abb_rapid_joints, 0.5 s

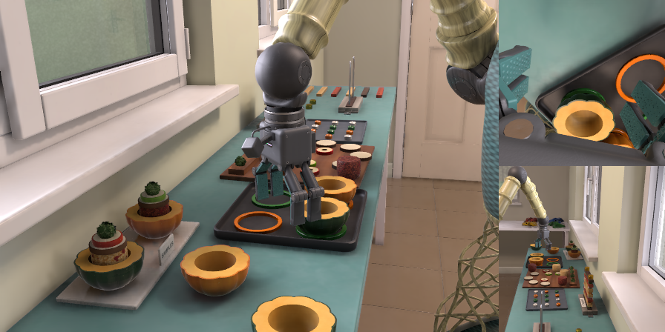R joints 145 -7 20 101 -9 -45 24, 718 8 79, -1 0 -100, 4 -100 0, 112. Torso joints 424. Camera 1085 738 431, -36 -88 -32, -92 39 -4
MoveAbsJ [145.2,-6.6,20.2,100.6,-8.7,-45.4,24.4], vmax, fine, tool0;
g_MoveTo 112.0;
Set_torso [423.7];

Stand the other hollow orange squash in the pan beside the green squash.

MoveAbsJ [134.4,-10.0,18.9,78.9,-7.7,-55.3,26.8], vmax, fine, tool0;
